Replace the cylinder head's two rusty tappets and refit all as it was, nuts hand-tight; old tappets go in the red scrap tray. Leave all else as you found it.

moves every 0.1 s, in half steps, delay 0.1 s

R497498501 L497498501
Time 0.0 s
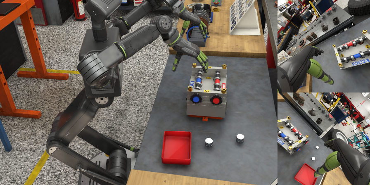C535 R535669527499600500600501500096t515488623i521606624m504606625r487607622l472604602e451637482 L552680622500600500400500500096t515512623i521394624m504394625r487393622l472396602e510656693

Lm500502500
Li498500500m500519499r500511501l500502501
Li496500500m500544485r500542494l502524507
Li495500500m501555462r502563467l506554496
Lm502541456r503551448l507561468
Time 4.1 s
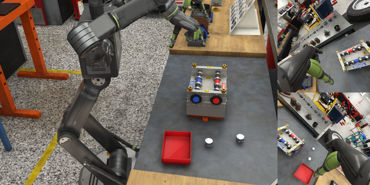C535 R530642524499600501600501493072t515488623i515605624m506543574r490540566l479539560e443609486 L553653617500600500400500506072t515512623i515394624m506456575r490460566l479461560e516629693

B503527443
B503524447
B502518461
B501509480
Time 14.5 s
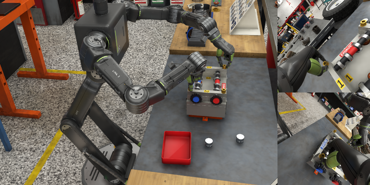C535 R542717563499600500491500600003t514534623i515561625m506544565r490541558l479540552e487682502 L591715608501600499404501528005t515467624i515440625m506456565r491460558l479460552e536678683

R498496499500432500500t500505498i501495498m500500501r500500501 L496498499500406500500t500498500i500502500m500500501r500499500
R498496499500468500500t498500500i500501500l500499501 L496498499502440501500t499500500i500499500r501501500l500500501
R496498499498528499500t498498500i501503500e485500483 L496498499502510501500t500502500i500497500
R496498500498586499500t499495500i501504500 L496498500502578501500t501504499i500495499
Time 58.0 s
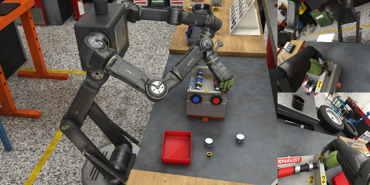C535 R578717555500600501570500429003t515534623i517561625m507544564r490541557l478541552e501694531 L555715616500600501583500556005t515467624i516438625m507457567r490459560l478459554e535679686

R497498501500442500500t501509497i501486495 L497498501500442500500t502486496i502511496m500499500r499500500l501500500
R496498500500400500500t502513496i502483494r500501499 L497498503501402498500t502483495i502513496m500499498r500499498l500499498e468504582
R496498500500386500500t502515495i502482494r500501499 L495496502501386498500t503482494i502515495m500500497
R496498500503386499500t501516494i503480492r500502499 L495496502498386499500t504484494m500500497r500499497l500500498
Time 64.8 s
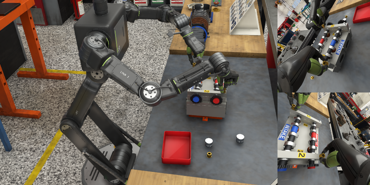C535 R578716554500600501547499588003t516535624i515562625m506544566r490540559l479540553e498687519 L554715616500600500422500562003t516465624i516438625m507456564r490459557l478459552e524685705

R496498500500416500500t500504499i501495499m500500499r500500499l500500499 L496496499500414500500t501497499i501505499m500499500r500499500
R496496500501434498500t499500500i500500501m500500502r500500501l500500501 L496496499501434498500t499500500i500501500m500500501r500500501l500500501
R496496500501458498500t500498500i500502500m500500502 L496496500501456498500t499502500i500498500
R496498500498482499500t500496500i500504500 Lt500503500i500496500
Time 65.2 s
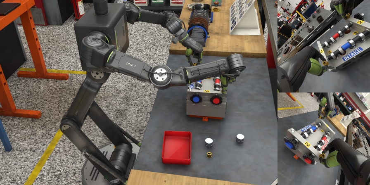C535 R578716554500600502499498600006t516533624i515563626m507544566r490540559l478540553e508676530 L554715616501600500401501517006t515467624i516437626m507456564r490459558l478459552e528689694

R496498500498496499500t500494499i500506499m500500502r500500502l500500502 Lt500506500i500495500m500500502r500500502l501501502
Rt500494500m500500502l500499504 Li499495499r500502503l501502503
Ri500501500m500500502r500500502 Lt500504501i499498500m500501507r500501506l500501502
Rm500500502r500500502l501499504 Lm499501507l501502503
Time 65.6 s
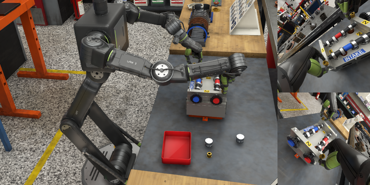C535 R578716555501600501497499600014t516527624i515569625m507544568r490540561l478539557e509675531 L554715616500600500401500515014t515473624i515431625m507456567r490460561l478460555e528689694

Rm500500502r500500502l501500502 Li500501500m500502504l501501503
Rm500500502r500500502 L501500498m500500502r500500502
Rm500500502r500500502l500500501 Lm500500502r500500502l500500502
Rm500500502r500500502l500500501 L498498499
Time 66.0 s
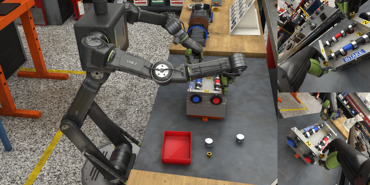C535 R578716554501600501498499600015t515526624i515568626m507543570r491540564l479539559e509675531 L555715616500600500401500515014t515474625i515432625m507457572r490460565l479461558e528689693

Rm500500502r500500502 Ll500500501
Rm500500502 Lm500499501l500499501
R496498500500504500500m500500502 L498498499500504500500
R496498500500528500500m500500502 L498498499500526500500
R496498500500554500500 L497498501500552500500
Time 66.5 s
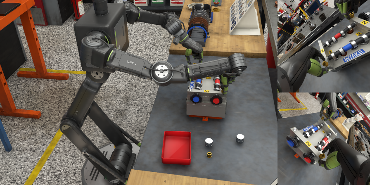C535 R578716555501600501506499600014t516526624i515568626m507543573r491540565l479539560e507678528 L555715616500600500403500523014t515474625i515432625m507457574r490460566l479461559e528688695

R494498500500566500500e453552443 L497498501500566500500e483478555
R496498500500574500500 L497496501500574500500
R497500503502586501500e454560474 L497496501500586500500e482468551
R499498504502596501500e462580509 L500498500498594499500
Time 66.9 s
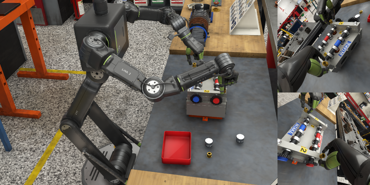C535 R578716554500600500557500582014t516526624i515568626m507543574r491540565l479539560e496690518 L554715616500600502429499571014t515474625i515432625m507457574r490460566l479461559e524683706

R499496502500598500500e472572523 L502498501497596501500
R497498501500596500500 L499498502497596501500
R497496501500598500500 L500496500498596499500
R497498501500602500500 L501498498500600500500
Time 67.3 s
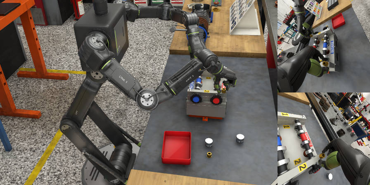C535 R578716555500600500597500524014t516526624i515568626m507543574r491540565l479539560e492701522 L555715616500600501492499600014t515474625i515432625m507457574r490460566l479461559e525680707

R499498502500606500500t500505500i500495500 L499498497500606500500t500494500i500504500
R499498502499612502500 L496498499500612500500
R497498501499608502500i500494500e542476551 L496496499500604500500i500504500
R497496501500586500500i500498500e540456524 L496498499499576502500i500505500
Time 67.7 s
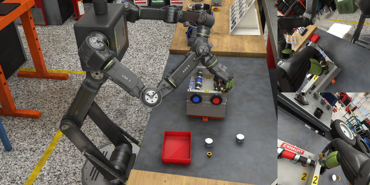C535 R578716555500600501585501447008t516530624i515564626m507543574r491540565l479539560e497701533 L555715616500600501565499576008t515468625i515436625m507456574r490460566l479461559e532680692

Rt500508498i501489497m500500499l500500499 L496498499500526500500t500491497i501508498r500500499
R496496499500472500500t502521493i504477491m500500497r499500498l500500498e493490469 L496498500501456498500t502478492i503520493m500500497r500500497l500500498
R494498498499420502500t503530487i506469485r500500497l501500497 L496498500501404498500t502481493i503516494
R494498500498402499500t502523490i505475488m500500497 L496496500500388500500t503479492i503519493m500500497r500500497l501500497
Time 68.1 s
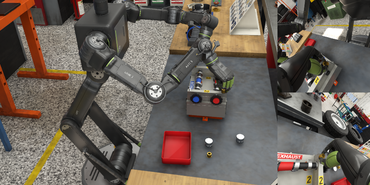C535 R578716555500600501589500455002t516534623i516560625m507543572r490540564l479539558e497698527 L555715616500600501548499588003t514466624i516439625m507456572r490460564l479461558e530681697

R496498500500402500500t501523490i504474488m500500497r500500497l501501497 L496496500500390500500t504478491i504520491m500500497r500500497
R496498499502406501500t501521491i505475489m500500497r500500497 L496496500498396499500t504477492m500500497r500500497l501499498
R496498499503412499500t501520492i504476490m500500497l500500498 L494496498499402497500t504479492i503519492m500500497r500500497l500500498
R496498499501414498500t502518493i504477491m500500497r500500497l500500498 L494496498501404498500t505479492m500500497r500500497l500500498
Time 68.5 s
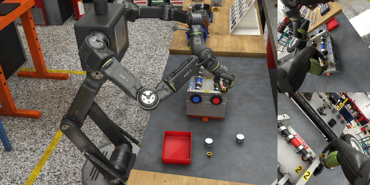C535 R578716555500600500598500521002t516535623i517561625m507543568r491540560l479540555e492696517 L555715616500600501474499596002t513465624i517439624m507456568r490460560l479460555e524680709

R496498499501414498500t501516494i502479492m500500497l500500498 L494496498498404499500
R496498500502410501500t505514496i495482493m500500497r500501497l500501498 L496496499498400499500t506479492i503518493m500500497r500499498l500499498
R496498500502404501500t509511497i494486494m500500497l500501498 L497496497501392498500
R500498496501400498500t510509498i500489496m500501498 L497496497501392498500t504486496i502513496l500500499
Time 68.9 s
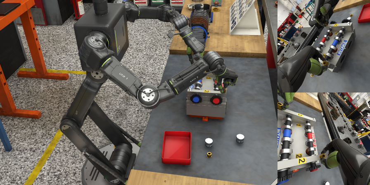C535 R578716555500600500564500577003t512534623i516560625m507543564r491541557l479540552e495691517 L555715616500600501415499553003t514465624i515439625m507456565r491460558l479459553e526683704

R500498496501408498500t507507498i500492497r499501499l500501499 L497496497499424497500t500496499i500504499m500500501r500501500l500501501
R497498497500418500500t503505499i500494498 L497496497501458498500t499501500i500499500m500500502r500501501
R496498500500432500500t499502500i500496499r500501500 L497496497503496499500t500503500i500497500
R496498500500454500500t498500500i500498500r501500500 L498498499502552501500t500504500i500496500
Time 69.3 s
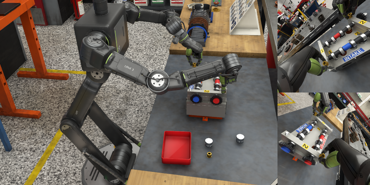C535 R578716555500600501508499600004t518534624i515562626m507544563r490542556l478541551e506678528 L554715616500600500402500521006t512468624i515437625m507456566r491460559l478460554e529686695

R496496500500486500500t498498500i500501500l500499500 L497498501500590500500
R496496500500528500500t499496500i500502500r500499500 L497496503498590499500i500500499
R496498500500556500500t499494500i500505499m500500502r500499502l500499501 L498494499498576499500t502504500i499500500m500500502r500500502l500500502e485470544
R495498496501568498500t499494500m500500504r500498503l501498503 L499496497498572499500i500499500m500499504l500500503
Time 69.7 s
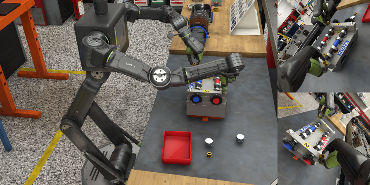C535 R578716555500600501521499598010t517530624i515564626m507544564r491541557l478540551e504682525 L554715616500600501433500574011t513471624i515435624m507456567r491461559l478460554e524681708

R496498499501576498500t499497500i500503500m500499504r499499506l501499505 L499498497500576500500i500499501
R497498503500584500500t499499500m500497505r499500504e458562481 L500498500500584500500i500499500m499500502r500500502l500500503
R499498504502592501500m500498505l500500502e465564501 L499498502500592500500i500499500m499500502
R497498501502598501500r500500502l500500502 L499498502497596501500i500499500r500500502
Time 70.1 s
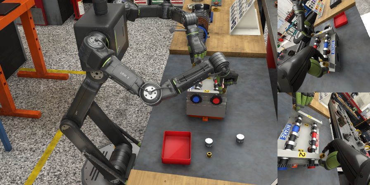C535 R578716555500600501573499568013t516526624i515568626m507542570r490540562l479539556e494695519 L555715616500600501487499599014t514474624i515433625m506456571r491461562l478461558e525678708

R498498499500600500500r500500502 L500498500497600501500t501497500i500502500m500501504r499499504l501500502
R497498501500606500500m499501502r500500502l500500502e497528525 L499498497500608500500t501496500m500501503
R497498501500614500500t500503500i500496500m499502503r500500503l500500502 L497498497500612500500t501496500i500503500
R499498502500618500500t499504500i500494500 L496496499500594500500t500496500i500503500r500500501
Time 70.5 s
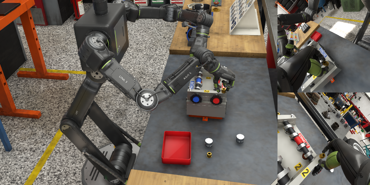C535 R578716555500600501600500497013t516527624i515567626m506543573r490540565l478539558e492702524 L555715616500600501561500580009t515470624i516435625m506457574r490460566l479461560e532679694

R499496502499618502500i500494500e542488562 L496496500500564500500i500503500
R497496503499596502500t499503501e543470543 L497498501501496498500i500503500
R497496501497566501500t500503500i500499499 L497500501501428498500t500497499
R496496500497502501500t501506498i501491497m500500499r500501499 L497498503501392498500t502483494i503516494m500500498r500500498l500500498e464504587
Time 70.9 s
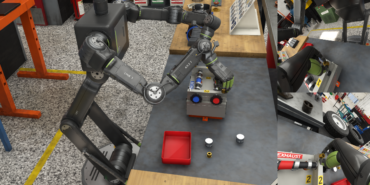C535 R578716555500600501575500433007t515531625i515562626m506544574r490540566l478539559e500699533 L555715615500600501562499578006t515468624i516437625m506457574r490460566l479461560e532679693

R495496502500434500500t502515495i503482494m500500497r500500497l501501498 L495496502500388500500t504468486i506530486m500500497r500500497
R495498496500402500500t502519493i504476491 L494496500498392499500t506463482i507536480m500500497r500500497l501500497
R494498498500398500500t503528487i506467484m500500497r500500497l501500497e467492436 L494496498498400499500t506463480i507538478m500500497r500500497
R496498499500402500500m500500497r500500497l500500498 L494496498498404499500i508537479m500500497r500500497l501499498e478518524
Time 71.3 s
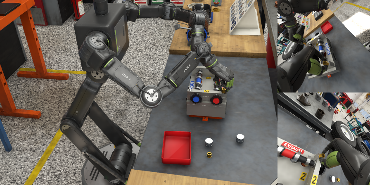C535 R578716555500600500599500486002t516535623i515561625m506544571r490540563l479540557e494699522 L555715616500600501488499599002t514465623i516439625m506457571r490460563l479460557e525678708

R496498500502402501500t502526488i506468485m500500497r500500497l500500498 L494496498498404499500t506466483i506533483m500500497r500500497l500500498e487532501
R496498500503402499500t502524490i505470487m500500497r500500497l500500498 L495496496499402497500t506471487i505529486m500500497r500500497l500500498
R496500499503400499500t503520492i504473489m500500497r500500497l500501498 L497496497501400498500t506476490i504525489m500500497l500500498
R496500499502396501500t503515495i503479492m500500497l500501498 L497496497500396500500t506481493i503520492m500500497r500499497l500499498
